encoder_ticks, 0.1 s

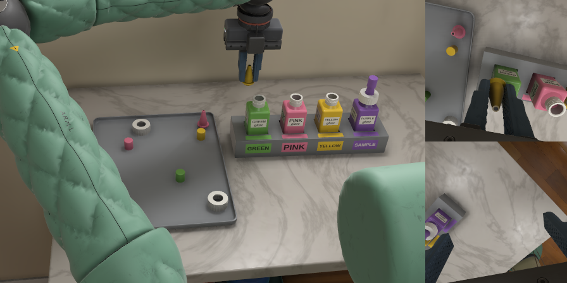R joints 118 46 -96 98 -69 101 -107, 760 -236 281, 0 0 -100, -34 -94 0, 110. L joints 124 43 -115 103 113 -84 65, 760 211 168, -1 0 -100, 20 -98 -1, 17. Torso joints 503. Camera -261 214 829, 77 5 -64, 10 -99 4
3392,2570,951,3164,1261,3194,832,110,3457,2541,734,3224,3332,1093,2785,17,503

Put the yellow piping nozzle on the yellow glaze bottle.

3391,2571,951,3165,1261,3193,833,110,3452,2475,753,3206,3354,1103,2829,15,504
